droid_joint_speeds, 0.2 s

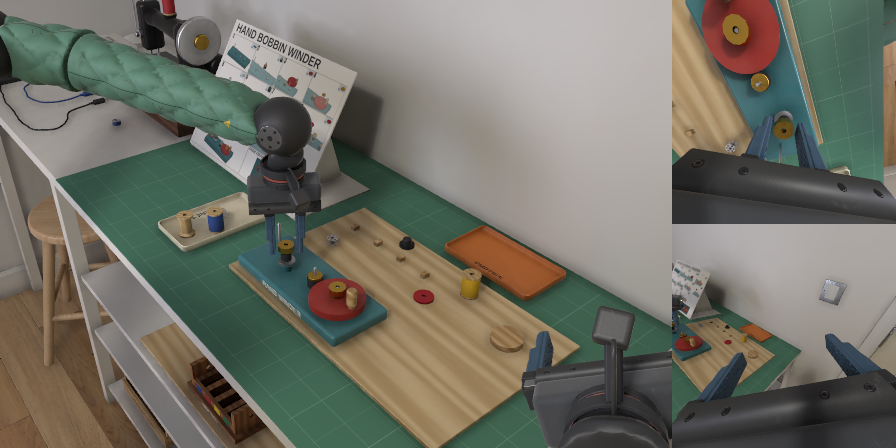R joints 13 56 20 138 -114 60 -10, 627 -396 300, 89 42 -17, 45 -79 43, 110. L joints 108 44 -108 112 -80 81 -63, 715 161 81, -1 0 -100, -79 62 1, 33. Torso joints 500. Camera 129 -547 716, 59 60 -54, 71 -70 1

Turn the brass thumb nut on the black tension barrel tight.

[0.00, 0.00, 0.00, 0.00, 0.00, 0.00, 0.00, 0.00, 0.04, -0.01, -0.05, 0.00, 0.04, -0.04, 2.05, 0.70, 0.002]
